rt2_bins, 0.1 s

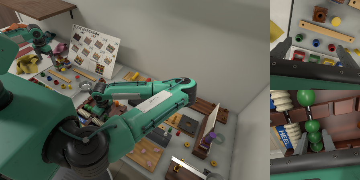R 357 -92 40, -1 -1 -100, 99 -14 0, 35. L 535 457 127, 0 0 -100, 0 -100 0, 110. Base. Camera -32 -397 780, 65 23 -73, 39 -92 6

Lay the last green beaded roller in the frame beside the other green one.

0 128 128 129 128 128 128 152 128 128 128 128 128 128 0 128 128 128
